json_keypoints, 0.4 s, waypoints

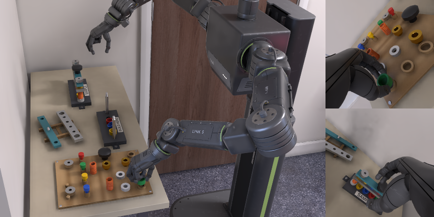R 494 -309 214, 0 0 -100, 100 0 0, 40, tips 13 13 104, 20 66 105, 5 66 105, -9 34 55, -18 32 50. L 453 245 36, 0 0 -100, -99 16 0, 19, tips 13 -23 104, 21 -55 106, 5 -55 105, -8 -34 53, -17 -33 48. Base. Camera 666 1125 856, -25 -81 -53, -96 27 4
{"right": {"points": [493.7, -309.2, 334.4, 464.2, -309.5, 214.3, 524.2, -309.2, 214.5], "thumb": [12.7, 13.0, 104.5], "index": [19.6, 65.6, 105.1], "middle": [5.4, 65.8, 104.9], "ring": [-8.6, 33.9, 55.4], "little": [-17.7, 32.5, 49.8]}, "left": {"points": [453.0, 245.2, 155.5, 433.5, 248.7, 35.5, 472.1, 242.3, 35.5], "thumb": [12.5, -22.9, 104.3], "index": [20.7, -54.6, 105.8], "middle": [5.2, -54.8, 104.8], "ring": [-8.4, -34.0, 53.1], "little": [-17.3, -32.7, 47.9]}, "base": [0.0, 0.0, 0.000]}

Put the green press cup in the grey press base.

{"right": {"points": [493.4, -309.4, 334.6, 463.7, -309.6, 214.5, 524.1, -309.3, 214.7], "thumb": [12.8, 12.7, 104.5], "index": [19.6, 65.8, 105.1], "middle": [5.4, 66.0, 104.9], "ring": [-8.8, 34.0, 55.4], "little": [-17.1, 32.5, 50.3]}, "left": {"points": [461.1, 174.3, 220.3, 449.0, 176.7, 100.3, 472.8, 172.7, 100.2], "thumb": [14.2, -36.9, 100.7], "index": [18.5, -44.8, 102.6], "middle": [5.0, -49.4, 102.9], "ring": [-8.4, -34.0, 51.0], "little": [-17.2, -32.7, 45.6]}, "base": [0.0, 0.1, 0.000]}
